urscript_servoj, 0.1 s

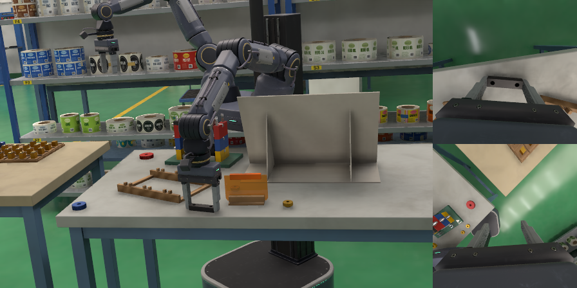R joints 34 13 24 90 -26 76 -4, 428 -374 322, 0 0 -100, 0 -100 0, 70. L joints 15 72 -24 42 4 60 3, 618 425 15, -1 0 -100, 44 -90 0, 75. Torso joints 596. Base. Camera 1451 1573 565, -60 -76 -26, -77 63 -8
servoj([0.5853, 0.2229, 0.4268, 1.5772, -0.4519, 1.3202, -0.0666]) # right
rq_move(92) # right
servoj([0.2659, 1.2540, -0.4172, 0.7376, 0.0782, 1.0467, 0.0462]) # left
rq_move(81) # left
set_torso([0.596])
set_base([0.000, 0.000, 0.0000])

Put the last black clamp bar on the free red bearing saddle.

servoj([0.5864, 0.2220, 0.4265, 1.5784, -0.4512, 1.3191, -0.0678]) # right
servoj([0.2418, 1.2061, -0.4161, 0.8058, 0.0698, 1.0230, 0.0269]) # left
rq_move(104) # left
set_base([0.000, 0.000, -0.0005])
